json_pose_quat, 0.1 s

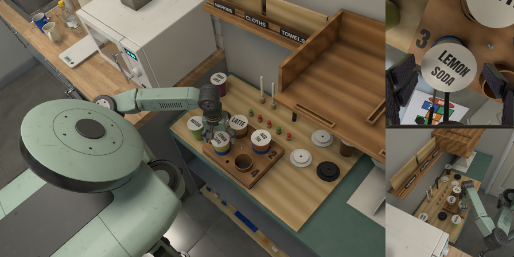R 525 82 126, 0 0 -100, 51 -86 0, 92. Base. Camera 153 -484 1128, 27 55 -79, 72 -66 -21
{"arm": {"position": [0.525, 0.082, 0.126], "rotation": [0.002, 0.965, 0.262, 0.001], "gripper": 0.092}, "base": [0.000, 0.000, 0.000]}

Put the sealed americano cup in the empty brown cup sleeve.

{"arm": {"position": [0.540, 0.070, 0.147], "rotation": [0.004, 0.966, 0.260, 0.000]}}
